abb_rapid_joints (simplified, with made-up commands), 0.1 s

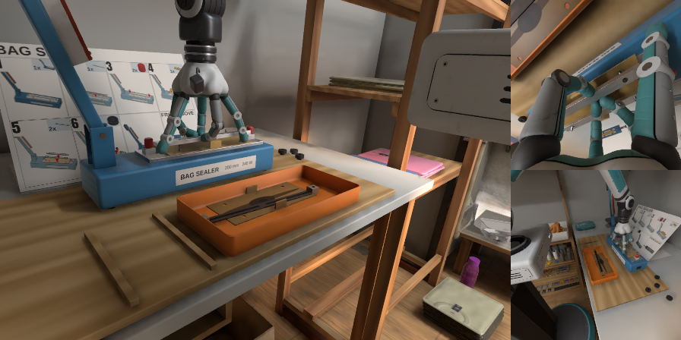R joints -19 41 99 0 40 17, 580 184 104, 0 0 -100, 100 5 0, 13, tips 0 -16 133, 100 -32 140, 8 12 132, -8 12 133, -90 -29 145. Torso joints 785. Base. Camera 34 494 264, 72 -61 -33, -63 -78 6
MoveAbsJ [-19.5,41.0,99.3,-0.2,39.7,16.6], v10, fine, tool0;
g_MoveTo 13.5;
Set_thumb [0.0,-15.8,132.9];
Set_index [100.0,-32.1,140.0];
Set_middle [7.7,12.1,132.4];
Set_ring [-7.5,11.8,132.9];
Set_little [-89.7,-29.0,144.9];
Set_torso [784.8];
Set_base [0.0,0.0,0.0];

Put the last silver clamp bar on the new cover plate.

MoveAbsJ [-19.4,41.5,99.3,-0.3,39.2,16.5], v30, fine, tool0;
g_MoveTo 0.1;
Set_thumb [0.0,-0.2,119.6];
Set_index [100.2,-32.3,140.1];
Set_middle [10.4,-1.9,125.1];
Set_ring [-9.3,-5.1,122.8];
Set_little [-89.4,-28.8,145.1];
Set_base [0.0,0.1,0.0];
